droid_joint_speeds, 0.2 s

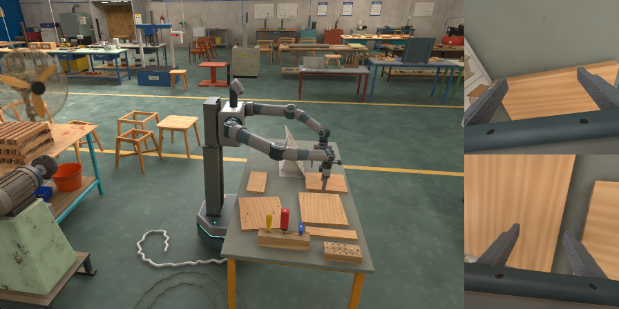R joints 86 42 -94 61 -76 78 -162, 742 -358 50, 0 24 -97, -2 -97 -24, 80. L joints 95 -7 -120 44 -52 62 129, 746 -122 62, 0 -27 -96, 100 -4 1, 128. Torso joints 624. Base. Camera 434 -2355 1220, -15 89 -44, 99 16 -1

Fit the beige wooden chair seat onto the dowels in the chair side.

[0.00, 0.00, 0.00, 0.00, 0.00, 0.00, 0.00, 0.37, -0.09, -0.04, -0.02, -0.07, -0.03, -0.03, -0.01, 0.00, 0.000, 0.000, 0.000, 0.00]
